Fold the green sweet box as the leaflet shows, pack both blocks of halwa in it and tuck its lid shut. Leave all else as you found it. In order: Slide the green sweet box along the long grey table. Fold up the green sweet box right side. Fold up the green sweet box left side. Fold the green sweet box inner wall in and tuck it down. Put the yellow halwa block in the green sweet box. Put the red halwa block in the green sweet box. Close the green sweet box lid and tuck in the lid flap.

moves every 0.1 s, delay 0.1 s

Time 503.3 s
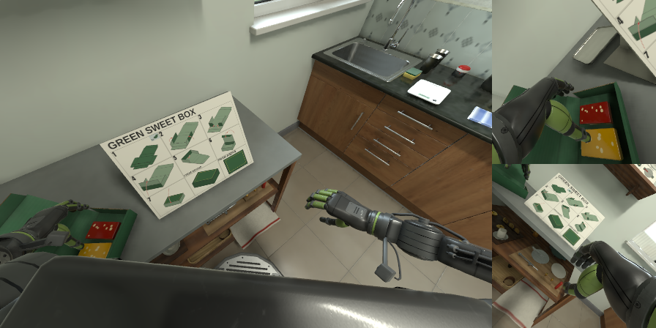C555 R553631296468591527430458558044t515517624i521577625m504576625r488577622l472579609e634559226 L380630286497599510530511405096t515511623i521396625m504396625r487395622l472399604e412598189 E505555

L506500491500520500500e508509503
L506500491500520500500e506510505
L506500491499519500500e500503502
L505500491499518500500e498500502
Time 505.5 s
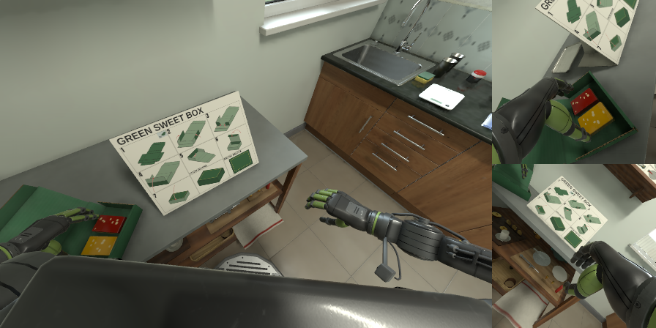C555 R554631296468591527430458558044t515517624i521577625m504576625r488577622l472579609e634559226 L384630279501599510485511402096t515511623i521396625m504396625r487395622l472398604e415602190 E505555

B500499551
B499499558
B499500564
B500500569
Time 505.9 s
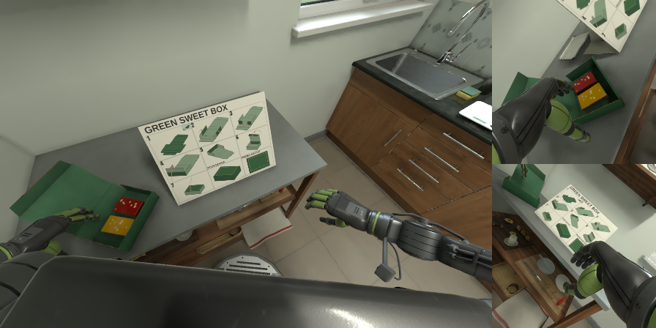C555 R554631296468591527430458558044t515517624i521577625m504576625r488577622l472579609e634559226 L384631279501599510485510402096t515511623i521396625m504396625r487395622l472398604e415602190 E505555

B500499573
B500499578
B500500580
B500500582
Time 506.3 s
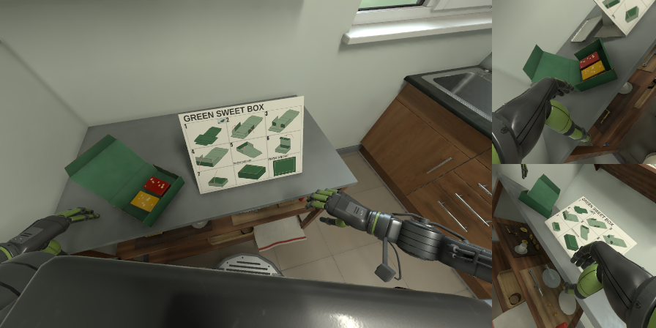C555 R554631296468591527430458558044t515517624i521577625m504576625r488577622l472579609e634559226 L384631279501599510485511402096t515511623i521396625m504396625r487395622l472398604e415602190 E505555

B499499582
B499499582
B500500583
B500500580
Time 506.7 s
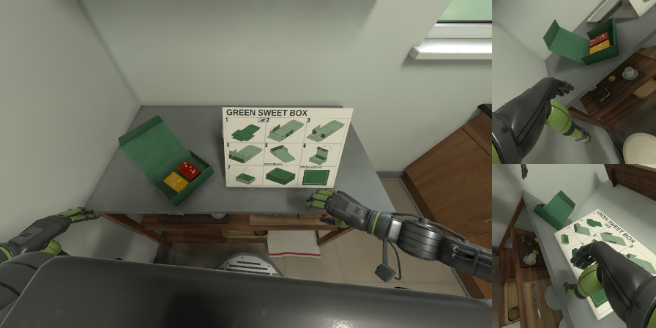C555 R554631296468591527430458558044t515517624i521577625m504576625r488577622l472579609e634558226 L384631279501599511485511402096t515511623i521396625m504396625r487395622l472398604e415602190 E505555

B500499579
B500499575
B500500571
B499500566
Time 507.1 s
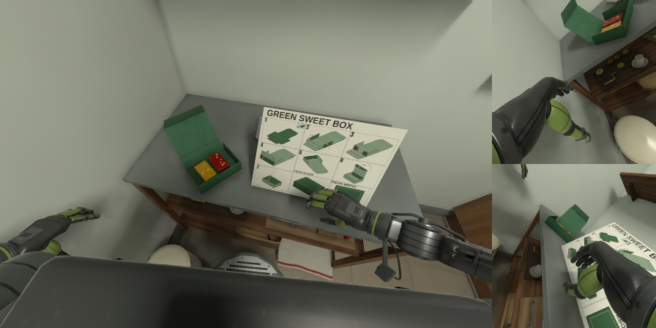C555 R554631296468591527430458558044t515517624i521577625m504576625r488577622l472579609e634558226 L384631279501599511485511402096t515511623i521396625m504396625r487395622l472398604e415602190 E505555

B499500561
B500500554
B500500547
B500499539
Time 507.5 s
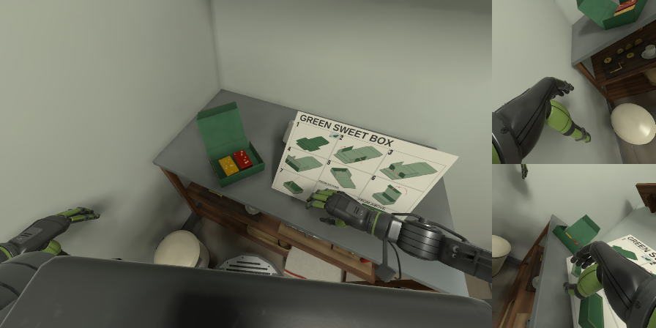C555 R554631296468591527430458558044t515517624i521577625m504576625r488577622l472579609e634558226 L384630279501599511485511402096t515511623i521396625m504396625r487395622l472398604e415602190 E505555

B500499531
B500500523
B500500515
hold
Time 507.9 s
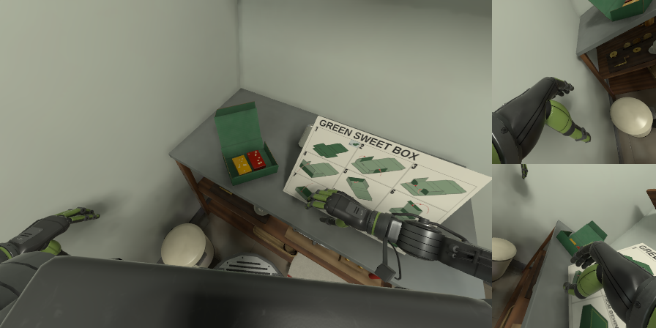C555 R553631296468591527430458558044t515517624i521577625m504576625r488577622l472579609e633559227 L384630279501599511485511402096t515511623i521396625m504396625r487395622l472398604e415602190 E505555

hold
hold
R497497504t500490500i500510500m500511500r500510500l500510500 L503500504500501500500t500491501i500507501m500505500r500504500l500504502 B500500500
R495495507499501500500 L506500507500502500500
